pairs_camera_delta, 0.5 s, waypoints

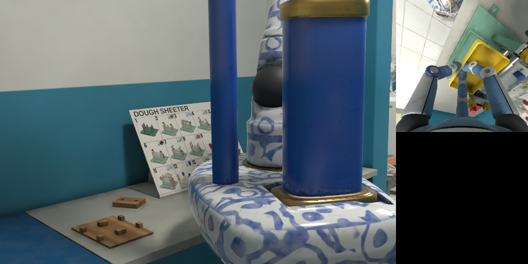R 230 62 1335, 0 99 17, -67 -13 73, 0, tips 0 -10 146, 6 4 146, -6 4 145. Base. Camera 407, -3 -99 -15

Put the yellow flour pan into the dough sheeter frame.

position x=+3 y=+85 z=+13 rotation rx=+0.3 ry=+0.1 rz=-0.4 grip=+1 thumb thumb_x=+0 thumb_y=+10 thumb_z=-5 index index_x=-12 index_y=-8 index_z=-9 middle middle_x=+11 middle_y=-8 middle_z=-8
